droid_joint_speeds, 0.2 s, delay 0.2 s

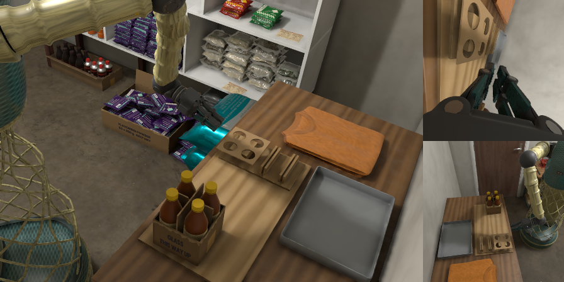R joints 106 -4 29 101 -119 -92 71, 774 -102 152, 65 -70 -31, 21 -22 95, 10. Torso joints 808. Camera 377 -1167 1051, 26 71 -66, 96 -27 9

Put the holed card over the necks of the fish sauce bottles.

[-0.53, -0.32, -0.25, -0.70, -0.04, -0.25, -0.02, 0.91, 0.029]
